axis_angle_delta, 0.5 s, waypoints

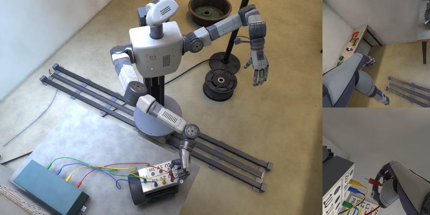R 798 -126 274, 28 -90 -34, 96 29 4, 2, tips 18 35 106, 19 58 108, 6 45 62, -10 43 56, -22 42 50. L 429 401 388, 0 0 -100, -100 0 0, 96, tips 15 12 123, 21 -106 124, 4 -106 125, -13 -107 122, -28 -104 102. Base. Camera 1047 -225 1289, -51 13 -85, 25 97 -1

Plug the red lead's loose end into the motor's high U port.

right position: 0.0 0.4 -2.1; rotation: 0.92 -0.25 -0.29 0.7; gripper: 0.0; thumb: 0.1 0.8 -0.3; index: 0.1 -0.7 -0.4; middle: 0.0 -0.1 0.1; ring: 0.0 0.0 0.0; little: 0.0 0.0 0.0
left position: 0.0 0.0 0.0
base: 0.0 0.0 0.0
